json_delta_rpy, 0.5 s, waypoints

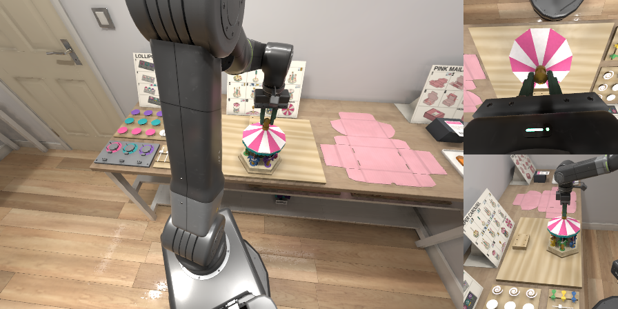R 339 -355 245, 0 -1 -100, 42 91 0, 26. Camera -98 -31 685, 59 -24 -77, -38 -92 0

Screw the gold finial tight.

{"arm": {"position": {"x": 0.3, "y": -0.2, "z": 0.2}, "rotation": {"roll": 0.6, "pitch": 0.3, "yaw": -60.1}, "grip": 0.16}}
